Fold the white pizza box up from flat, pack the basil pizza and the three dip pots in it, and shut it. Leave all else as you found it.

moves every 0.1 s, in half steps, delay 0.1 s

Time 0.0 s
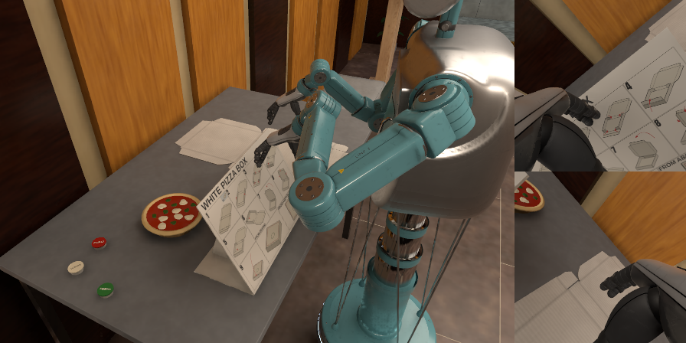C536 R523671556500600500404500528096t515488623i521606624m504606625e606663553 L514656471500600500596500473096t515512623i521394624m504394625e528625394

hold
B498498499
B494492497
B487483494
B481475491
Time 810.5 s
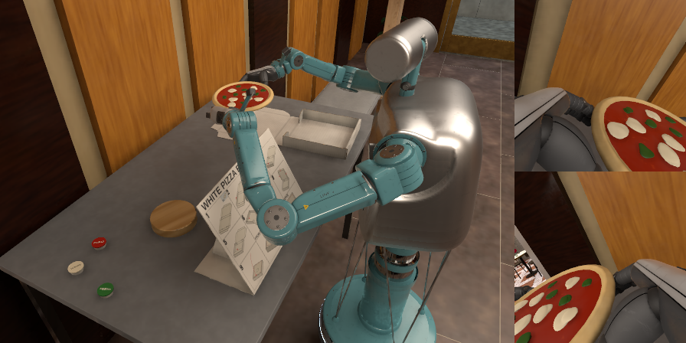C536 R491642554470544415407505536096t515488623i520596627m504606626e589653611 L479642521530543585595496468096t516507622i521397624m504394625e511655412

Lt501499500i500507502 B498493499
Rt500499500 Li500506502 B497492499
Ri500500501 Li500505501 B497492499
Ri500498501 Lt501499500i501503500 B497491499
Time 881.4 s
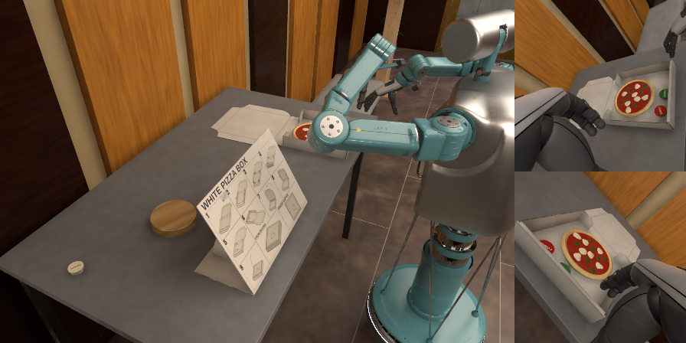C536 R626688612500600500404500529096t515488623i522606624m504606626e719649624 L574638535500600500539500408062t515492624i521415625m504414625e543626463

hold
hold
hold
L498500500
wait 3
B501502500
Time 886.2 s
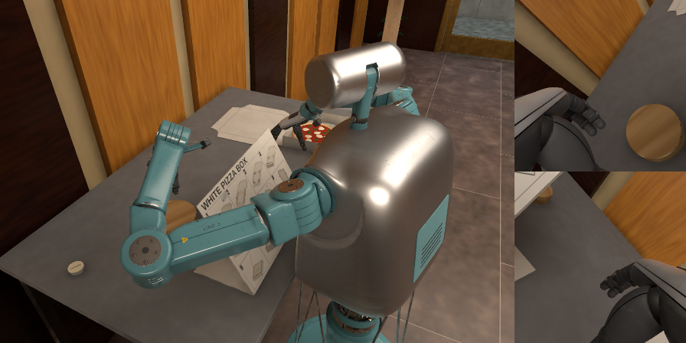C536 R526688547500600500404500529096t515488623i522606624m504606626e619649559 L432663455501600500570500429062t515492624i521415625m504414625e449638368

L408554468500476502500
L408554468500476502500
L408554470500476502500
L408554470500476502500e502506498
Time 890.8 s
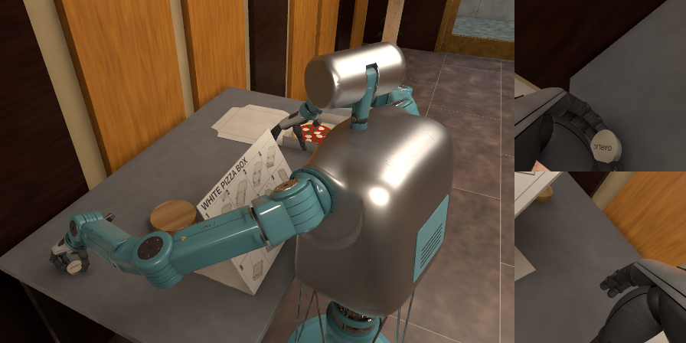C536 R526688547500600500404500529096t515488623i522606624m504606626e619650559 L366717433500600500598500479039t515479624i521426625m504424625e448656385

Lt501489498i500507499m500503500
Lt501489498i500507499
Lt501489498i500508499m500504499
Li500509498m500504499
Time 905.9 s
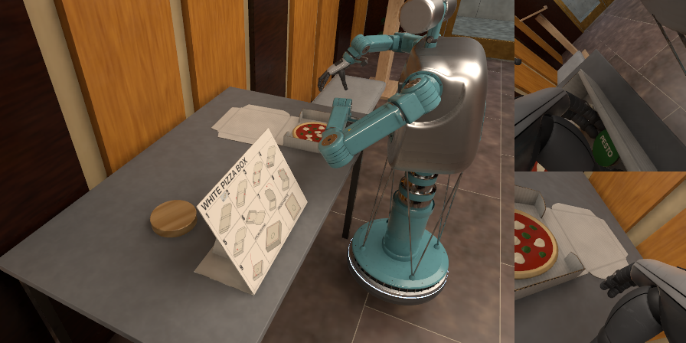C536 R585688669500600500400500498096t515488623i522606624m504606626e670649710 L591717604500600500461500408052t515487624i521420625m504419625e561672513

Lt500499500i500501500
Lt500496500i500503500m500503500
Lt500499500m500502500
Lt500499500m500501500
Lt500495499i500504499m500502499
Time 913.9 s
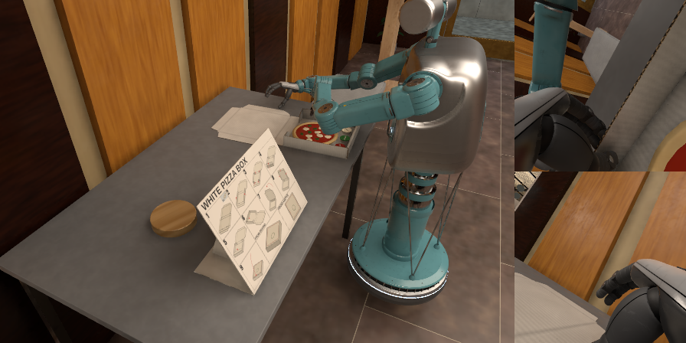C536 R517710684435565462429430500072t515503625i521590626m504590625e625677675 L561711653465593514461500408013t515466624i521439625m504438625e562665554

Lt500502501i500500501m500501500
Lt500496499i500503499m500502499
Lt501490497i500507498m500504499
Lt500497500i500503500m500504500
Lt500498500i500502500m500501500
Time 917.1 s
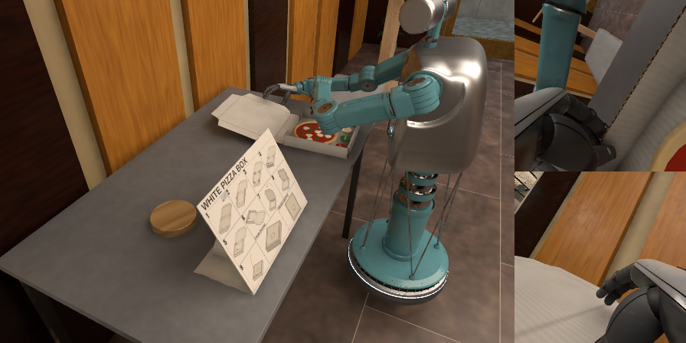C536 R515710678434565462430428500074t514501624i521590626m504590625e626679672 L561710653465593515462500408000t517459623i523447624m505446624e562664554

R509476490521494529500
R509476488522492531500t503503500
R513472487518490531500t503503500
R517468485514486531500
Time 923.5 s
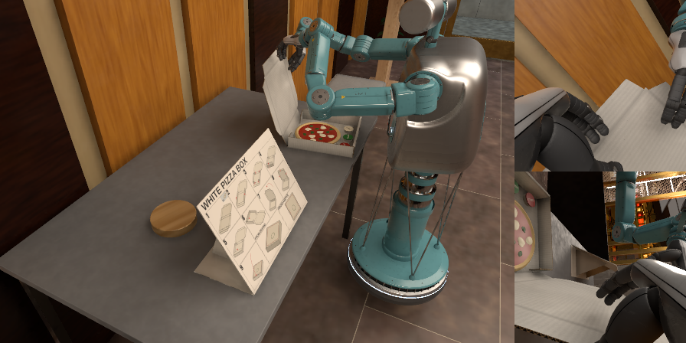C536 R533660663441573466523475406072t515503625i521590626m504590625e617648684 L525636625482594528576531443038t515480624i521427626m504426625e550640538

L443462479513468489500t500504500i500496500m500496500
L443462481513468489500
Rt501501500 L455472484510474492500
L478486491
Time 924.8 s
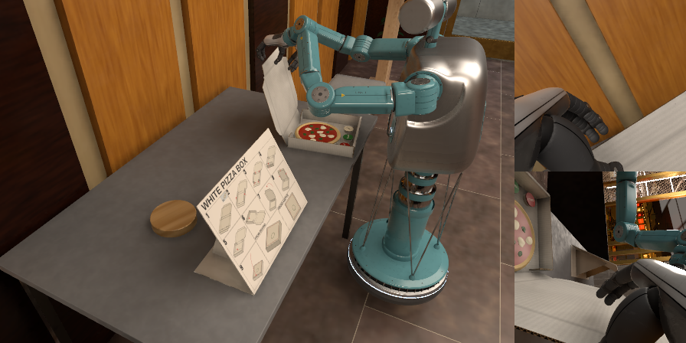C536 R533660663441573466523475406073t515503624i521590626m504590625e617648684 L510637622483593533591527470036t515477624i521427625m504426625e550641539

L496520506500500502500t501492499i500505500m500504500
Lt500499500i500501500m500501500
L502500500500500502500t500497500i500504500m500505500
L502498500502500504500t499498501i500504501
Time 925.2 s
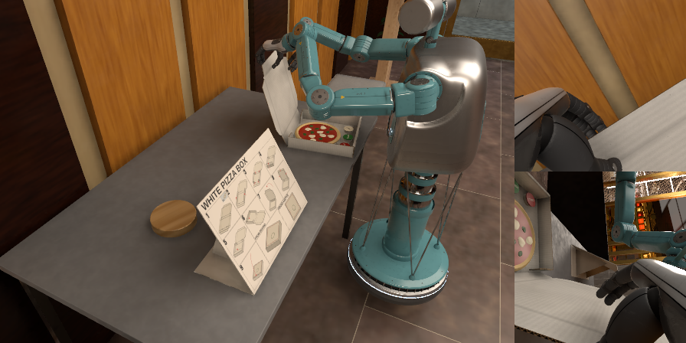C536 R533660663441573466523475406073t515502624i521590626m504590625e616648684 L509640624482593533591528470030t516474624i521430625m504428625e550643539

Li500504500m500504500
L500500500500500502500t500497500i500505500m500505500
Rt501502501 L500500500500500502500t500495500i500506500
L502500500502500504500m500504500
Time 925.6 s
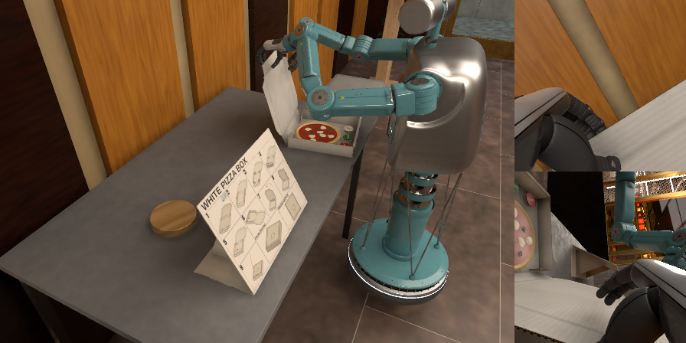C536 R533660663441573466523475406073t515502624i521590626m504590625e616648684 L509640624480592534591530470024t515472625i521434625m504432625e550643539

Lt500496500i500505500m500505500
Rt501502500 L500500500500500502500t500496500i500505500
L500500500500500502500t500496500i500506500m500505500
Rt501502500 L500500500500500504500t500496500i500506500m500505500
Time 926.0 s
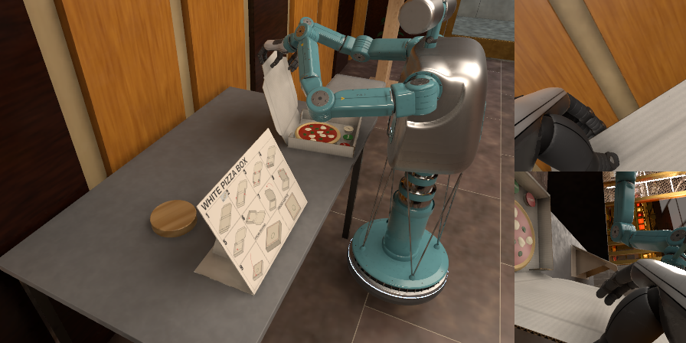C536 R533660663441573466523475406073t515503625i521590626m504590625e616648684 L509640624478591534590533470012t515467624i521441626m504439625e550644538

Rt501502500 Lt500495500i500501499m500505500
Lt500500499m500505500
Lt500500499i500500499m500505500
Lm500505500
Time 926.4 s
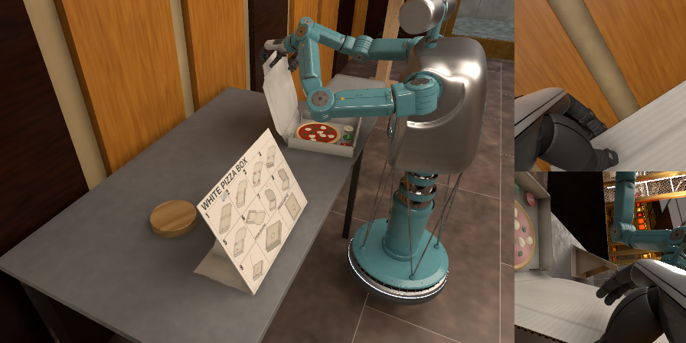C536 R533660663441573466523475406072t515503625i521590626m504590625e616648684 L509640624477591534589534470006t515464625i521443625m504444625e550644538

Rt500501500 Lt500495499i500502499m500501499
R498500500 L502500498504500508500t501483495i499509497m501503498
R496502500500502498500 L506502498507500522500t503473489i499516493m501506496
R494502498t500501500 L510502496510500532500t503471487i499518492m501508495
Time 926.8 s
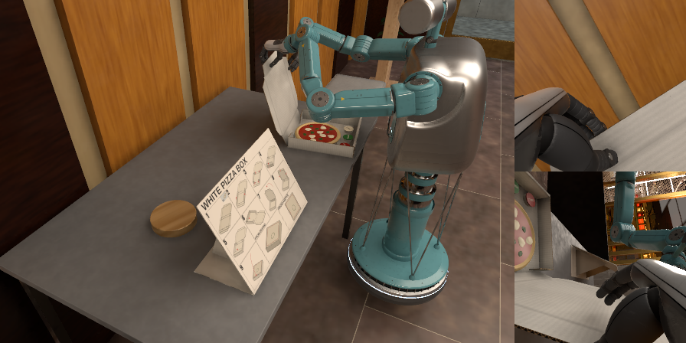C536 R532660663441573466523475406072t515503625i521590626m504590625e616648684 L509640624475590535589536471003t515463624i521444625m504447625e550645537

R494502498502502498500t500501499 L512500495512500533500i499518492m500509495
R492502500502502496500 L512500497514500533500
R492502502502502496500 L512502497512502535500
R492502500502502496500 L510506496512502535500i491514493
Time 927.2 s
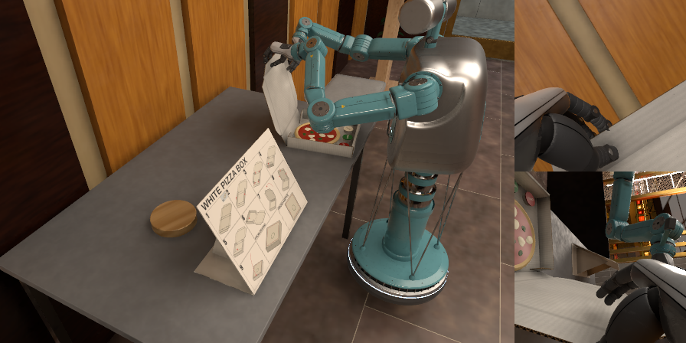C536 R531661663443575467521475406072t515504624i521590626m504590625e615646683 L511640623453577543576560475000t519462624i529447624m504449624e552654531

R492502500500502496500t500499501 L510506496512500535500e511532473
R494502500500502496500 L510508498512500535500i492516492
R496502502 L510508498512500535500
L510508498512500535500
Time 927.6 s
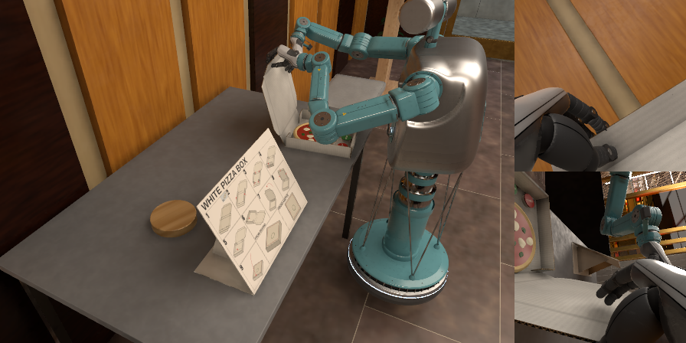C536 R530661663445577468519475405072t515503624i521590626m504590625e613644681 L513641622435559549558579481000t518461623i527446624m504448624e555661526

R498500500 L510508498512500535500
L510510498512500535500
L508510496510500536500e515530485
L506512498510500536500i491517492e515526487
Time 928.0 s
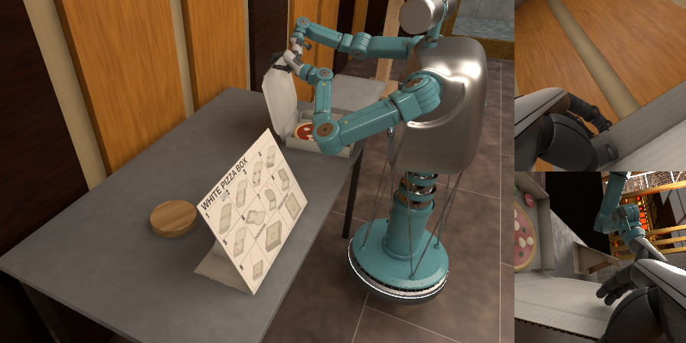C536 R529662663445577468519475405072t515503625i521590626m504590625e613643681 L514641622424539552539591488000t519461624i528447624m504449624e558668524

L506512498512500535500e518528491
L506512498512500535500e518526495
L506514498512500535500t500473487i492518491e514522499
R500500500 L504514498512500535500
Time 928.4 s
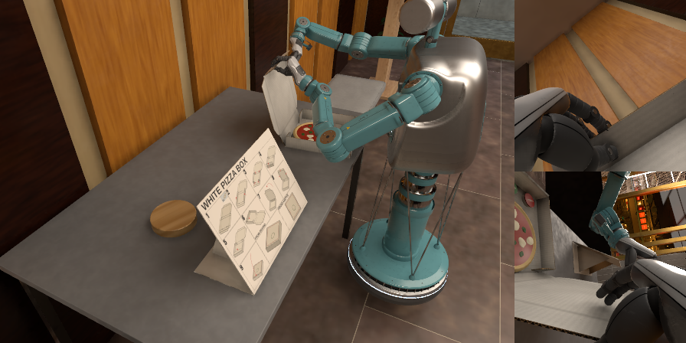C536 R529661663444577468519475405072t515503625i521590626m504590625e613643681 L516643622417512555512599496000t518461624i527447624m504448624e562674522

L502514498512500535500
L500514498512500535500
L500514498512498535500
L500508498505498520500
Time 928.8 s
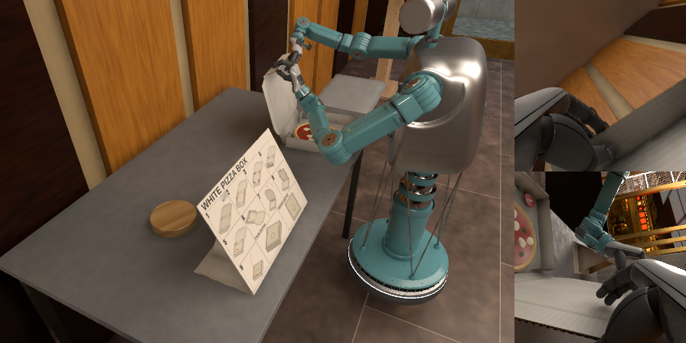C536 R529661663445577468519475405072t515503625i521590626m504590625e613644681 L516645621418486555486599505000t517460623i524446625m504448624e563676525

L498498500498500490500
L496490500491500470500
L496488498488500465500
L498488498488500465500
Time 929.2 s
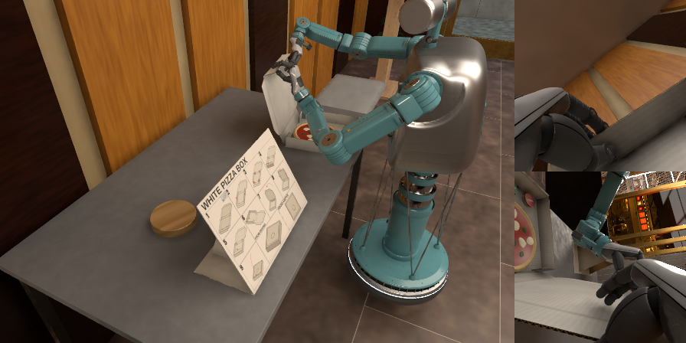C536 R529661663444577468519475405072t515503625i521590626m504590625e613644681 L516644622417494555495600502000t517460623i524446624m504448624e563677523

L496488500488498467500e492488496
L496488500488498467500
L494488500488500465500
L494488502488500465500
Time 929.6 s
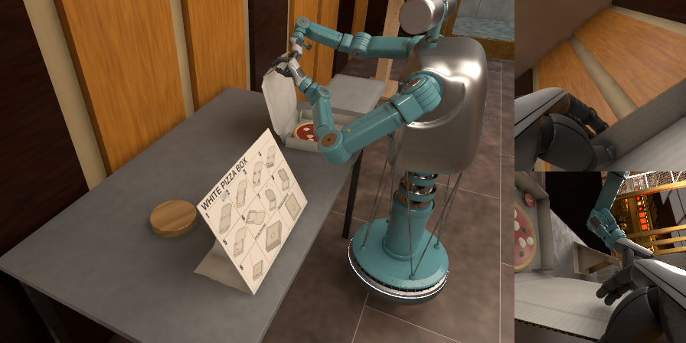C536 R529661663444577468519475405072t515503625i521590626m504590625e613644681 L515643622418521554520598493000t517460623i524446624m504448624e561674523

L494488502488500465500
L494488502488500465500
L494490502488500465500e477460515
L494492502491500472500t500486495i497510496m501505498
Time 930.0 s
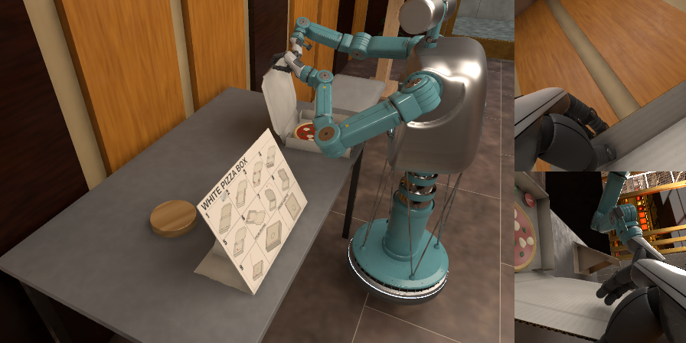C536 R529661663445577468519475405072t515503625i521590626m504590625e613644681 L514642622426543552542589486000t517460623i524447624m504448624e559670525

L498496502493500484500t501500500i500499500m500501500
Lt500501500m500499500
L500500500500500498500t500501500i501498500m500498500
L500500500500500498500t500499499i500501499m500500499
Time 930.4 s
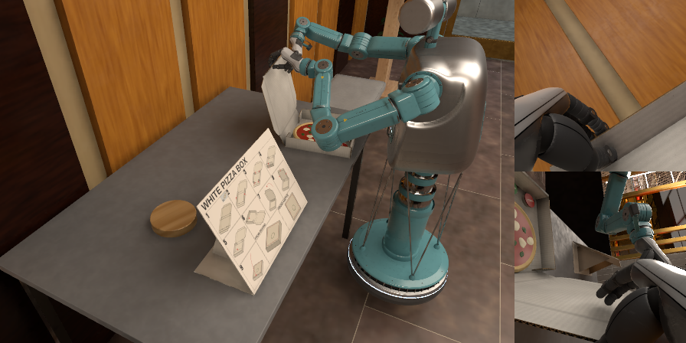C536 R529661663445577468519475405072t515503625i521590626m504590625e613644681 L514641622433555549554582482001t517462624i524445625m504446625e556665526

L500500500500500496500t500500499i500500499m500500499
Lt500506500i500494500m500493500
Lt499508500i499492500m500490500
Lt499507501i499491501m500491501
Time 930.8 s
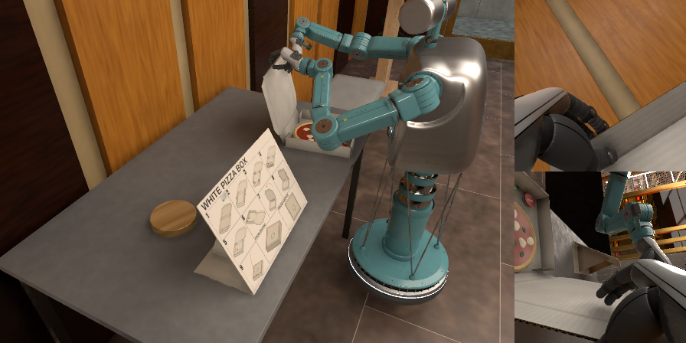C536 R529661663444577468519475405072t515503625i521590626m504590625e613644681 L514641622434557549556581482007t517464623i524442624m504443624e556664527

Lt499503501i497493501m500497501
Li497496501
Li498500500
Li500504500
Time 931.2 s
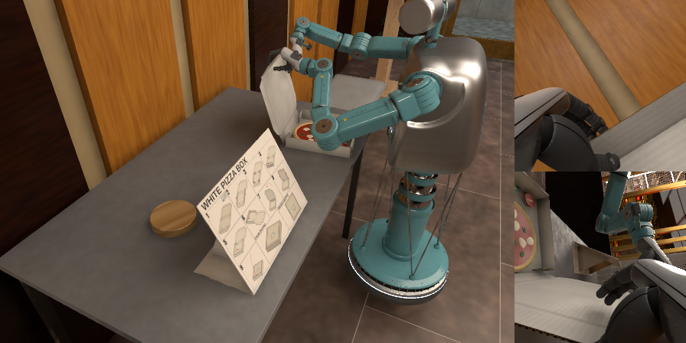C536 R529661663445577468519475405072t515503625i521590626m504590625e613644681 L514641622434557549556581482020t515469624i521433625m504437626e556664527

L506496496t500502500i500501500m501498500
L515486489m501497500
L521480483t500505500i500496500m501494500
L523480481498500500500m500496500
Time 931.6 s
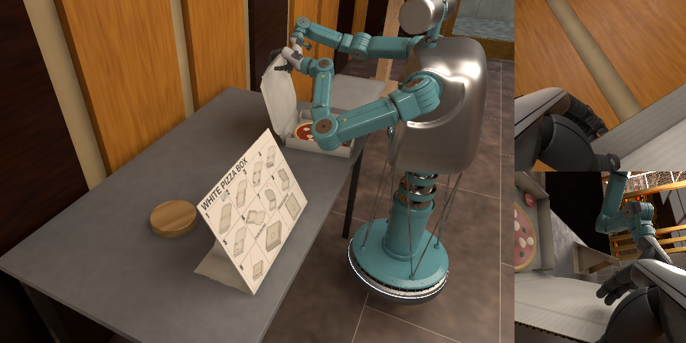C536 R529661663445577468519475405072t515503625i521590626m504590625e613644681 L516639621434557549556581482022t515471624i521434626m504435626e555664526

L523482483t500505500i500496500m500496500
L521482483496502500500t500504500i500497500m499497500
L515486481492508498500t500504500i500497500
L509492482486512499500
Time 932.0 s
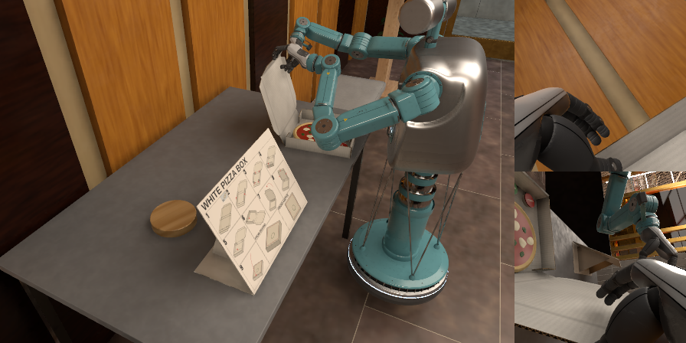C536 R529661663445577468519475405073t515503625i521590626m504590625e613644681 L521636617435558549555581479032t515476624i521430626m504430626e555662523

L503500482480518499500
L499506482474522499500e492460450
L497508480472524497500
L495508480470524497500
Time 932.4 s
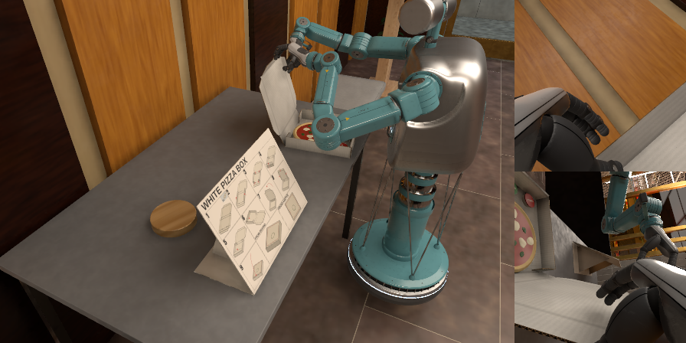C536 R529661663444577468519475405073t515503625i521590626m504590625e613643681 L521636613442566547552575459035t515478624i521428626m504429626e553654513

L495508482470524497500
Rt500500499 L495508484472524497500
L497508482472524497500
L497508482472524497500
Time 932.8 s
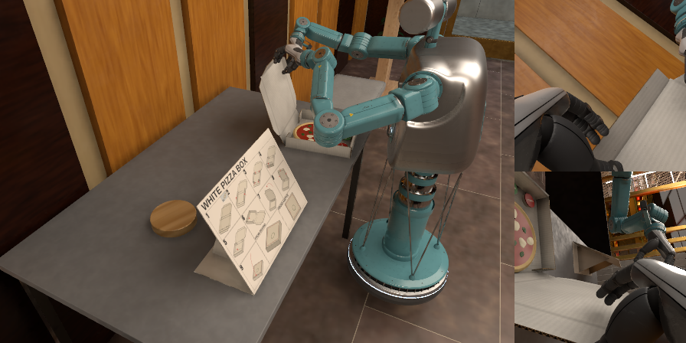C536 R529661663445577468519475405073t515502624i521590626m504590625e613644681 L521639609451577541544563436035t515478624i521428626m504429626e553646506

Rt500501500 L495510482472524497500
L495510484472526497500
L497510484474526499500
L497510482476526501500
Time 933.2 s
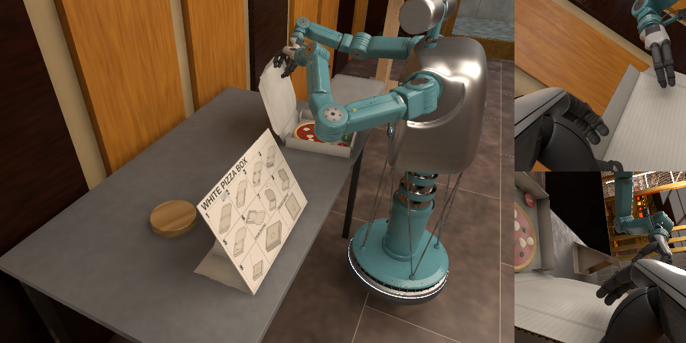C536 R529662663445577468519475405073t515502624i521590626m504590625e613644681 L520641605458584534533549419035t515478624i521428626m504429626e553641503

Rt500502501 L497512482480528503500t500501500i500499500m500498500
L499512482484530505500
L499514482490530508500t500504500i500496500m500496500
L497516480495532510500i500497500
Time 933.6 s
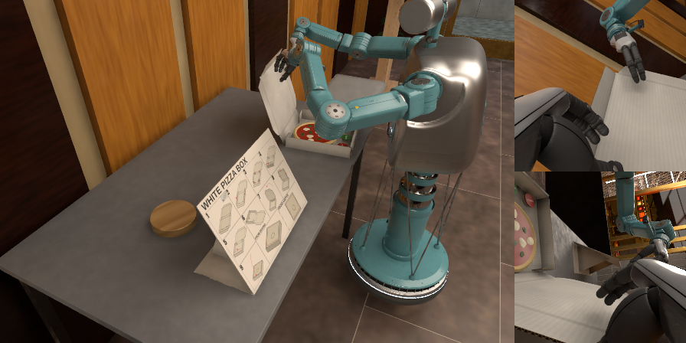C536 R529662663445577468519475405073t515502624i521590626m504590625e613644681 L520643601462588529511535407036t515479624i521427626m504427626e553638500

Rt500502500 L497516480496534510500t500505500i500496500m501496500
L497518480500534510500i500497500
Rt500502500 L497518480503534512500t500504500i500496500m500496500
L497518480503536512500t500504500i500496500m500496500
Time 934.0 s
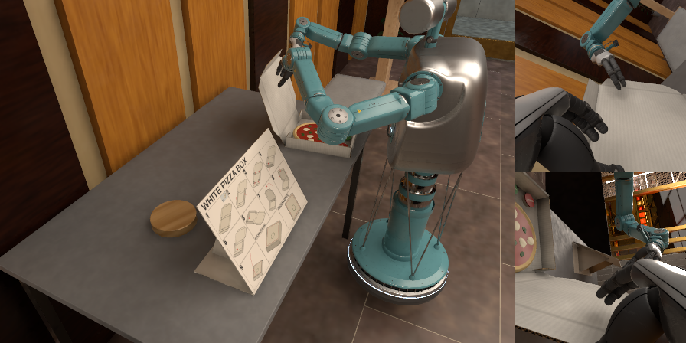C536 R529661663445577468519475405072t515503624i521590626m504590625e613644681 L520647597464585537485534407045t515483624i521423626m504423626e555642496

L495518480503536512500t500504500i500496500
L497518480505536512500t500504500i500496500m500496500
L497518480505536514500t500504500i500497500
L495518480503536514500t500504500i500496500m500496500e500512506
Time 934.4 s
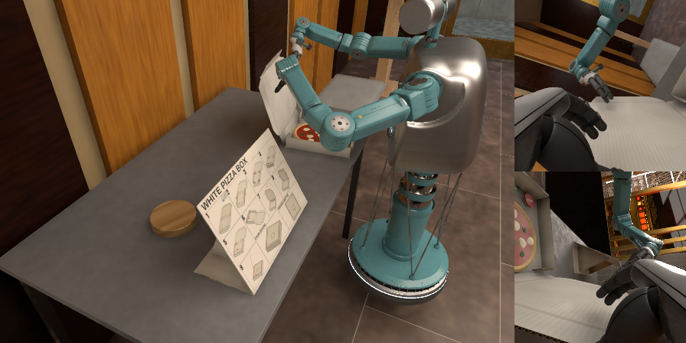C536 R529661663445577468519475405072t515503624i521590626m504590625e613644681 L519650593468581549458534416054t515488624i521418626m504418626e557646495

L495518482503536512500t500504500i500496500m500496500
L497518482503536512500t500505500i500495500m500495500
L495520482503536512500
L493518482503534512500t501505500i500496500m500496500
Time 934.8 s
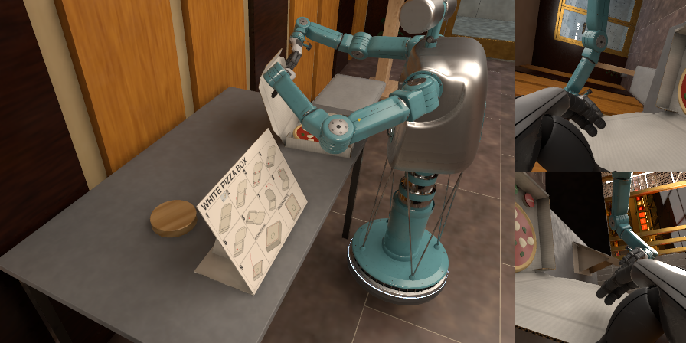C536 R529662663445577468519475405072t515503624i521590626m504590625e613643681 L519654590475577559435531431064t515493625i521413626m504414626e556649498

L480522493502528510500i500497500m500496500
L456524510502518508500
L447524529498508504500
L456520542496496502500t500501500i500499500
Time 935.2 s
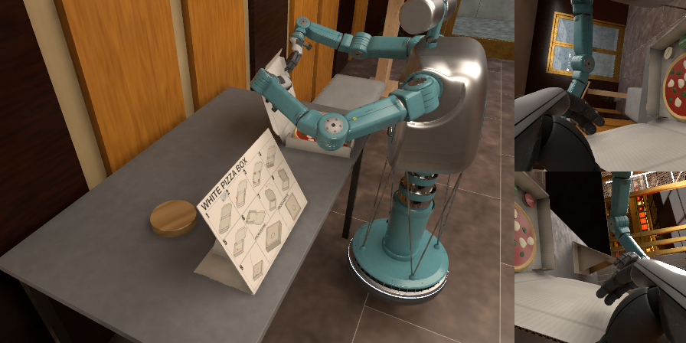C536 R529661663445577468519475405072t515503624i521590626m504590625e613643681 L513659590481574565421528445072t515496625i521410626m504409626e552649509

L476514549494486500500
L497506552492478500500e497494512
L506500542494480502500
Rt501501501 L505500520
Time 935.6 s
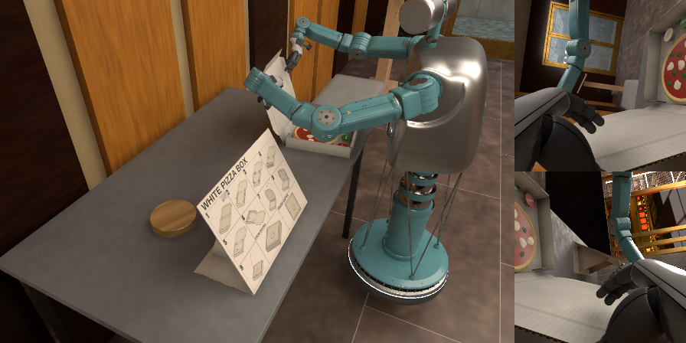C536 R529662663445577468519475405072t515503624i521590626m504590625e613643681 L508661599476577560426526438073t515497625i521409626m504409626e551648514

hold
Rt501501500 L500500502500500500500t500497500
Lt500496500
hold
R496500498500502500500t500502500 L498500506
